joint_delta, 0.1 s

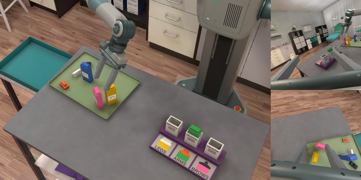R joints 93 48 -87 111 -115 92 85, 677 -300 193, 44 -19 -88, -39 -92 0, 71. L joints -3 33 47 123 -77 74 -43, 488 422 249, 75 -65 -7, -66 -74 -12, 128. Torso joints 679. Base. Camera 1344 289 1243, -53 -33 -78, -53 85 -1

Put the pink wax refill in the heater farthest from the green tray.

R473507487483467511561500 B500500500
